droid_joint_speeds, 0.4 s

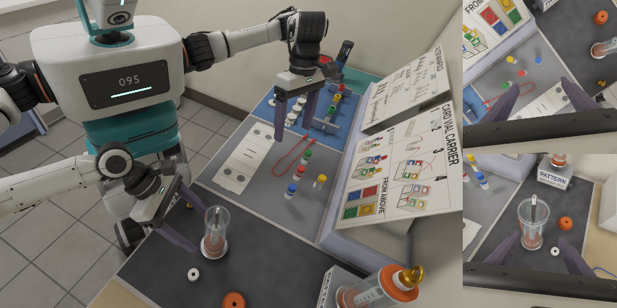R joints 84 33 -86 120 -124 65 50, 477 17 946, 47 44 -77, 68 -73 0, 86. L joints 136 73 -109 115 -75 98 -138, 405 350 1077, 21 0 -98, 0 -100 0, 96. Torso joints 335. Base. Camera 712 -101 1514, -53 42 -74, 54 84 10

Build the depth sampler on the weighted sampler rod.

[-0.11, 0.27, 0.00, -0.44, 0.35, -0.44, -0.85, 0.25, 0.00, 0.00, 0.00, 0.00, 0.00, 0.00, 0.00, 0.25, 0.000, 0.000, 0.000, 0.000]
